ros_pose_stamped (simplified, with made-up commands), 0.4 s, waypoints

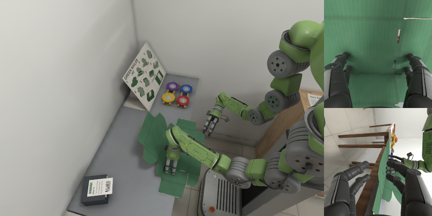R 304 -163 10, 27 92 -27, 8 26 96, 40, tips 18 -28 146, 18 28 147, -18 28 147, -18 -28 147. L 467 77 14, 1 0 -100, 1 100 0, 126, tips 19 74 146, 18 -74 146, -18 -74 147, -18 75 146. Base. Camera 401 540 1016, 17 -62 -77, -97 -25 -1
right_pose: {position: {x: 0.3038, y: -0.1628, z: 0.0097}, orientation: {x: 0.114, y: 0.789, z: 0.598, w: 0.086}}
right_gripper: {position: 0.0399}
right_thumb: {thumb_x: 0.0184, thumb_y: -0.0280, thumb_z: 0.1464}
right_index: {index_x: 0.0184, index_y: 0.0279, index_z: 0.1469}
right_middle: {middle_x: -0.0184, middle_y: 0.0277, middle_z: 0.1466}
right_ring: {ring_x: -0.0184, ring_y: -0.0278, ring_z: 0.1466}
left_pose: {position: {x: 0.4674, y: 0.0773, z: 0.0143}, orientation: {x: 0.006, y: 1.000, z: 0.000, w: 0.004}}
left_gripper: {position: 0.1261}
left_thumb: {thumb_x: 0.0189, thumb_y: 0.0743, thumb_z: 0.1461}
left_index: {index_x: 0.0184, index_y: -0.0743, index_z: 0.1461}
left_middle: {middle_x: -0.0184, middle_y: -0.0740, middle_z: 0.1466}
left_ring: {ring_x: -0.0184, ring_y: 0.0755, ring_z: 0.1458}
base: {forward: 0.0000, left: 0.0000, turn_left: 0.000}

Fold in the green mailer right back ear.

right_pose: {position: {x: 0.3035, y: -0.0927, z: 0.0068}, orientation: {x: 0.111, y: 0.791, z: 0.595, w: 0.084}}
right_gripper: {position: 0.0394}
right_thumb: {thumb_x: 0.0184, thumb_y: -0.0283, thumb_z: 0.1466}
right_index: {index_x: 0.0184, index_y: 0.0273, index_z: 0.1470}
right_middle: {middle_x: -0.0184, middle_y: 0.0270, middle_z: 0.1465}
right_ring: {ring_x: -0.0184, ring_y: -0.0281, ring_z: 0.1467}
left_pose: {position: {x: 0.4643, y: 0.0785, z: 0.0028}, orientation: {x: 0.007, y: 1.000, z: 0.001, w: 0.001}}
left_thumb: {thumb_x: 0.0186, thumb_y: 0.0742, thumb_z: 0.1463}
left_index: {index_x: 0.0184, index_y: -0.0767, index_z: 0.1453}
left_middle: {middle_x: -0.0184, middle_y: -0.0742, middle_z: 0.1465}
left_ring: {ring_x: -0.0184, ring_y: 0.0737, ring_z: 0.1462}
base: {forward: 0.0001, left: 0.0001, turn_left: 0.000}
